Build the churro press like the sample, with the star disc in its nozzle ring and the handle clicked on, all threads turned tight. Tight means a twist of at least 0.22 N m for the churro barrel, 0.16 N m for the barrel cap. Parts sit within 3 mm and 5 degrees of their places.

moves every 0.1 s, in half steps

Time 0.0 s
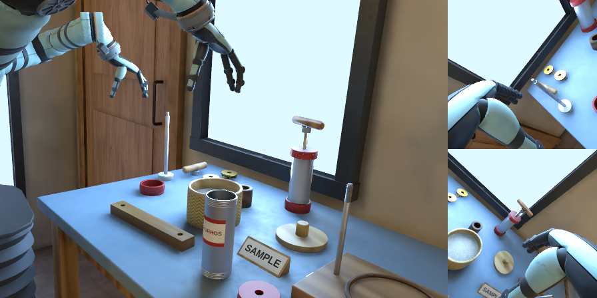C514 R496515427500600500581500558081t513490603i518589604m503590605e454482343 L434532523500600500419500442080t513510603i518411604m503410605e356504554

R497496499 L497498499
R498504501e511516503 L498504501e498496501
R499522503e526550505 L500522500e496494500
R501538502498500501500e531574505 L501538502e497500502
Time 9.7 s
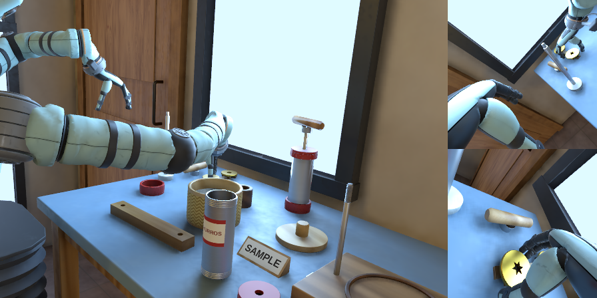C514 R496592530500600500502500600057t513504604i518574605m504573605e476549436 L420543533500600500428500431080t513510603i518411604m503410605e337505551

Rt500506500i500494500m500495500
Rt500505500i500495500m500496500
Rt500504500i500497500m500498500
Rt500507500i500496500m500498500
hold
Rt500508500i500495500m500497500
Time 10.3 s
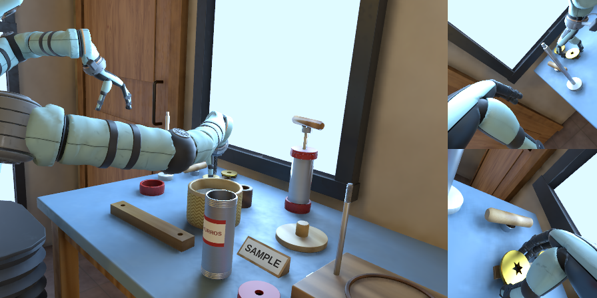C514 R496592530500600500502500600050t513508604i518571605m504571605e476549436 L420543532500600500428500431080t513510603i518411604m503410605e337505551

hold
hold
R498476497t501507500
R498454492500496500500
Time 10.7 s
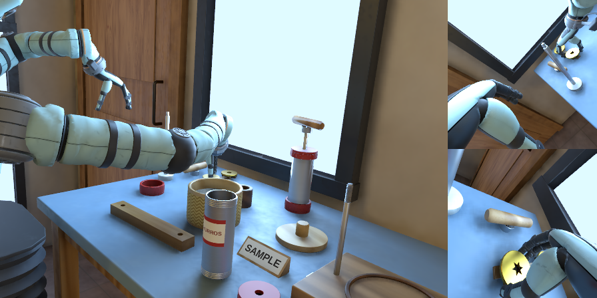C514 R496591530500600500502500600049t512508605i518570605m503570606e477548436 L420543533500600500428500431080t513510603i518411604m503410605e337505551

R492448472500476500500e513478487
R486454450500450500500e519486474
R481464427500428500500
R478476418498416501500
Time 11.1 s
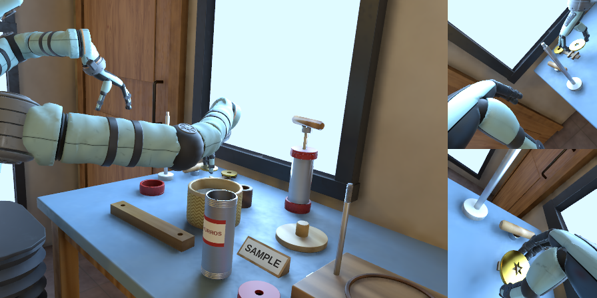C514 R494582523500600500477500597049t513508605i518570605m503570606e481546430 L420543532500600500428500431080t513510603i518411604m503410605e337505551

R482490429501422502500
R486502450501440502500
R490502473498466501500
hold
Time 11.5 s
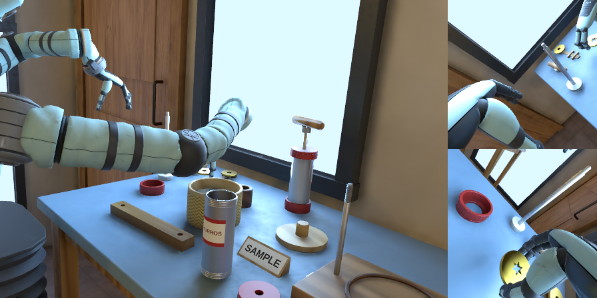C514 R491581510500600500432500573049t513508605i518570605m503570606e482547427 L420543532500600500428500431080t513510603i518411604m503410605e337505551

hold
hold
B499500500
B492504500
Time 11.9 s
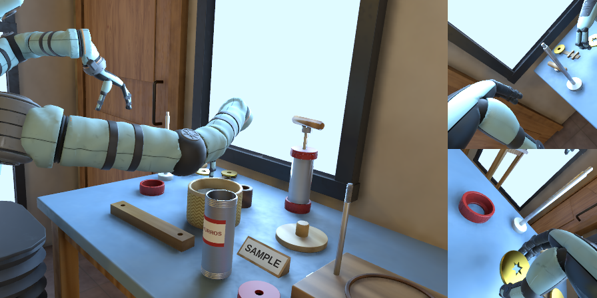C514 R491581509500600500431500573049t513508605i518570605m503570606e482547427 L420543532500600500428500431080t513510603i518411604m503410605e337505551

B480512500
R490492495 B468519500
B459524501
B454527501
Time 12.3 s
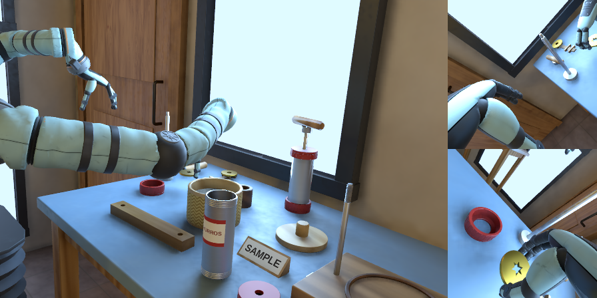C514 R477582506500600500431500572049t513508605i518570605m503570606e468547423 L406543529499600500428500431080t513510603i518411604m503410605e322505548

B454527500
B459523500
B469518500
B483510500
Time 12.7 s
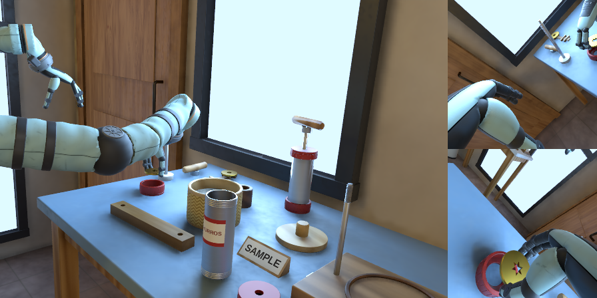C514 R455581501500600500431501572049t513508605i518570605m503570606e448547420 L385543524500600500428500431080t513510603i518411604m503410605e303505543

hold
hold
hold
hold
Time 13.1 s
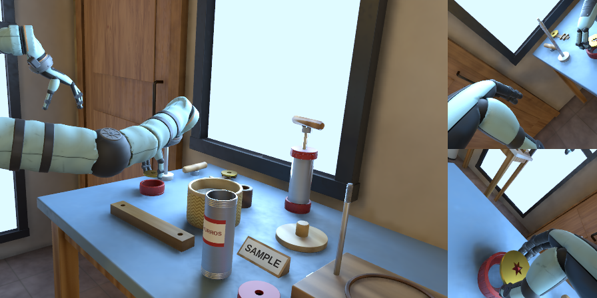C514 R456583501499600499431500573049t513508605i518570605m503570606e446547419 L386544524499600500428499431080t513510603i518411604m503410605e302505543

hold
hold
hold
hold
